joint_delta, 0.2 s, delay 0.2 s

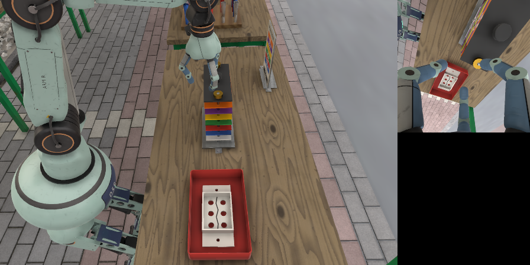R joints -20 -1 96 -4 75 23, 388 127 302, 1 0 -100, 100 -4 1, 65, tips 0 -40 146, 35 20 146, -34 20 146. Torso joints 157. Base. Camera 406 -568 823, -5 68 -73, 100 1 -5

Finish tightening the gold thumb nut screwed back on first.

R496418590500496313501t500499500i501500500m500501500 B500500500
